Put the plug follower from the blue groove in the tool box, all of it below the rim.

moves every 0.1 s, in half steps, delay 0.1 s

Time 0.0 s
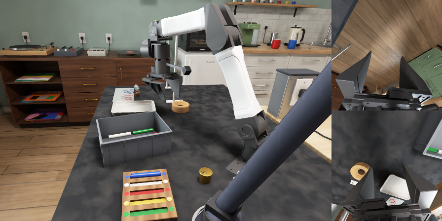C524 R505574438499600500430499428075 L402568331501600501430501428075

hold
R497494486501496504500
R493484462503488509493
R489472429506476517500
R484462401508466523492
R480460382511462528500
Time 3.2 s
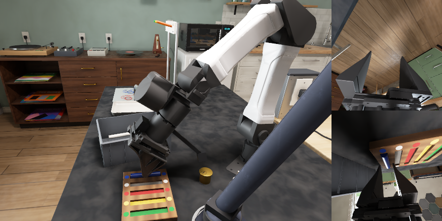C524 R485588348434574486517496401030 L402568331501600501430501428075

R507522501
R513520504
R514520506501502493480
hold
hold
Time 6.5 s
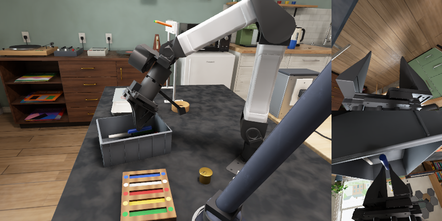C524 R477583391439576476537501407012 L402568331501600501430501428075

R503560509
R503542506
R504526504
hold
hold
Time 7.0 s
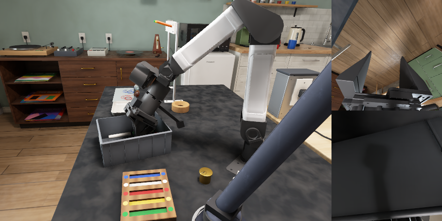C524 R476591392438575477537502407012 L402568331501600501430501428075

R507518501501500496516
hold
R506516503
hold
R506510503
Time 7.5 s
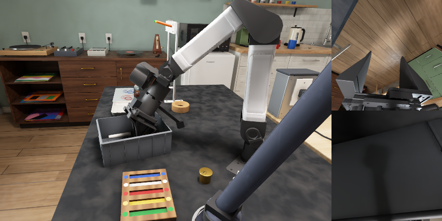C524 R476592392439576477537501407028 L402568331501600501430501428075

R507490501
R507466501
R506432503
R493400504
R490382507
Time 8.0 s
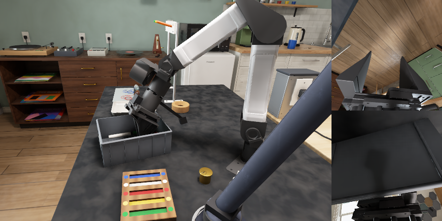C524 R478584391441577476537499407028 L402568331501600501430501428075

R496380507
R511384503
R524392499
R535414496
R541438493
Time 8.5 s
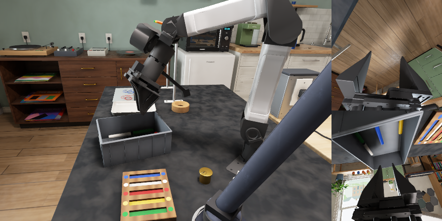C524 R481561391440577477537500407028 L402568331501600501430501428075

R530462496
R514478500
hold
hold
hold
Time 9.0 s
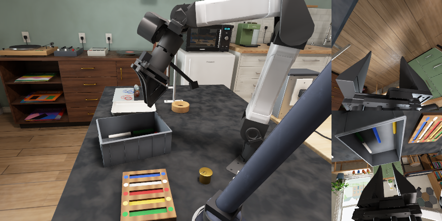C524 R485557390440577477536500407028 L402568331501600501430501428075

hold
hold
hold
hold
hold
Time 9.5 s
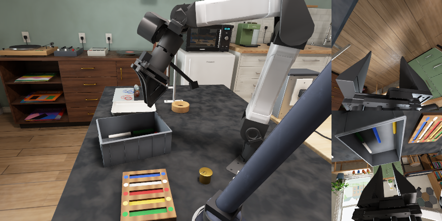C524 R485557390440577477536500407028 L402568331501600501430501428075

done
